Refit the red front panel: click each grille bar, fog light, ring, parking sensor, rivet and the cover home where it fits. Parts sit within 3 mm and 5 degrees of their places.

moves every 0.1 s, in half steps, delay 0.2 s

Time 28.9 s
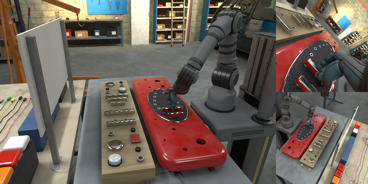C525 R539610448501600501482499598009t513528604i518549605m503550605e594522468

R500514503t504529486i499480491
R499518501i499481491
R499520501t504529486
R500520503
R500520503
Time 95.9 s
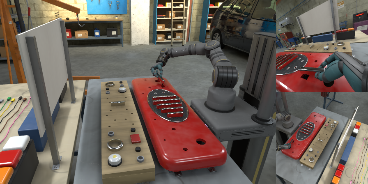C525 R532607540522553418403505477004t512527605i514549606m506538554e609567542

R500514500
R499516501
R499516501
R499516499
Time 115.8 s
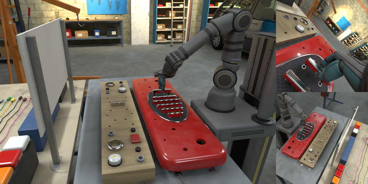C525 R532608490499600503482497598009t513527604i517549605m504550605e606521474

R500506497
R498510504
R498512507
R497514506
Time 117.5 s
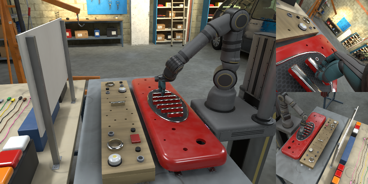C525 R532612489499600503480497598009t513528604i517549605m504550605e603521475

R500520500i501479490
R500520500
R499520501t504530485i499480490
hold
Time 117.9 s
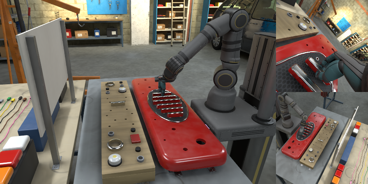C525 R532613489499600504480496598008t512529604i518549605m503549604e602521475

R499518501
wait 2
R499510501t502516494i500489496m500495498
R500504500t500499500i500499500m500499500
R499500501i500501500m500501500
R500498500t500499500i500502500m500502500
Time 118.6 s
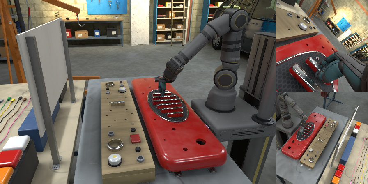C525 R532613489499600504480496598008t512528604i517549605m503549604e602521475

R500496500t500499500i500502500m500502500
R500494500t500498500i500502500m500503500
R499494501t500497500i500503500
R499492501m500502500
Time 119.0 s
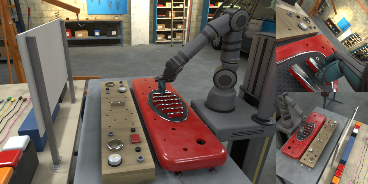C525 R532613489499600503480497598013t512526604i517552605m503552605e602521475

R499480501t500498500i500503500m500502500
R493466498
R465460489m500502501
R431464477
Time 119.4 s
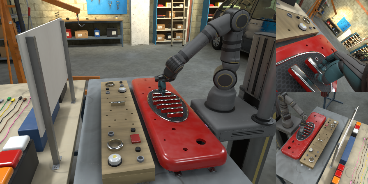C525 R532611489499600503480497598019t512523604i517555605m503555604e604521474

R399478466
R381488459497502500500
R375496456
R371500454496504501500
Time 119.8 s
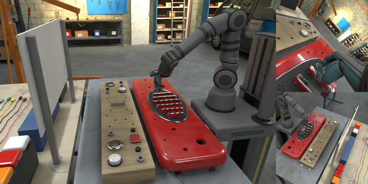C525 R524605486500600503480497598020t512523604i517556605m503556605e598521476

R371502454
R370502456497504500500
R372502456497502500500
R377504457e391584485
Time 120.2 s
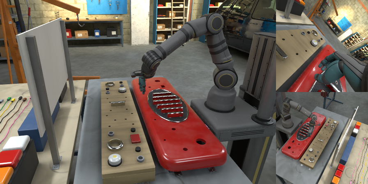C525 R501605478500600502482498598020t512523604i517556605m503556605e572529481

R391512461
R409520468499500501500
R437526477
R462526486
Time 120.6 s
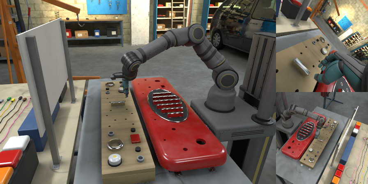C525 R484605472501600501483500599020t512523604i517556605m503556605e559539480

R483518494
R494510500
hold
hold
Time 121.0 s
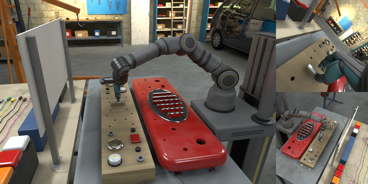C525 R476610469501600500484500599020t512523604i517556605m503556605e552548476

hold
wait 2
R500512503
R500526503
R500534503
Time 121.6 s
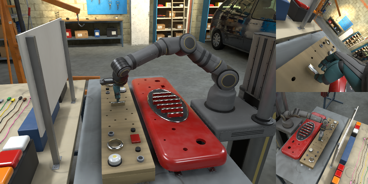C525 R476610469500600500483500599020t512523604i517556605m503556605e552548476

R500532503
R501522501
hold
hold
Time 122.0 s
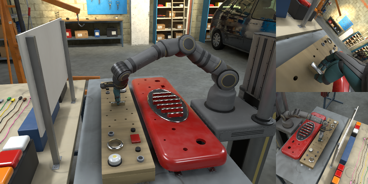C525 R476615469500600500483500599020t512523604i517556605m503556605e552549476

Rt501502500i500497500m500497500
Rt501504500i500495500m500495500
Ri500495500m500494500
Rt500503501i500495500m500494500
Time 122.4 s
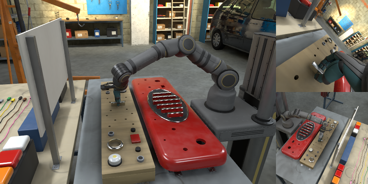C525 R476616469500600500483500599016t513525604i517554605m503554606e552549476

Rt500503501i500495500m500494500
Rt499500500i500497500m500499499
Rt500506498i500497499m501498499
Rt501511496i500494497m501497498
